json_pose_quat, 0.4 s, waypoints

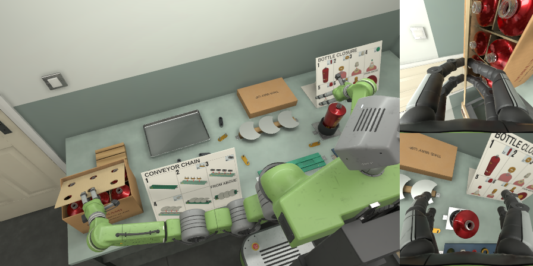R 553 -374 267, 64 -14 -75, 13 -95 29, 126, tips 18 -74 147, 18 74 147, -18 74 147, -18 -74 147. L 390 826 279, 88 24 -42, -42 -3 -91, 0, tips 18 7 146, 18 -7 146, -18 -8 146, -18 6 146. Base. Camera -169 476 1297, 56 -13 -82, -30 -95 -6
{"right": {"position": [0.553, -0.374, 0.267], "rotation": [0.115, 0.929, 0.111, 0.333], "gripper": 0.126, "thumb": [0.018, -0.074, 0.147], "index": [0.018, 0.074, 0.147], "middle": [-0.018, 0.074, 0.147], "ring": [-0.018, -0.074, 0.147]}, "left": {"position": [0.390, 0.826, 0.279], "rotation": [0.442, -0.648, 0.537, -0.309], "gripper": 0.000, "thumb": [0.018, 0.007, 0.146], "index": [0.018, -0.007, 0.146], "middle": [-0.018, -0.008, 0.146], "ring": [-0.018, 0.006, 0.146]}, "base": [0.000, 0.000, 0.000]}

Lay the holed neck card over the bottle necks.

{"left": {"position": [0.383, 0.825, 0.252], "rotation": [0.472, -0.630, 0.511, -0.345], "thumb": [0.018, -0.012, 0.135], "index": [0.018, 0.013, 0.137], "middle": [-0.018, 0.017, 0.132], "ring": [-0.018, -0.019, 0.131]}}
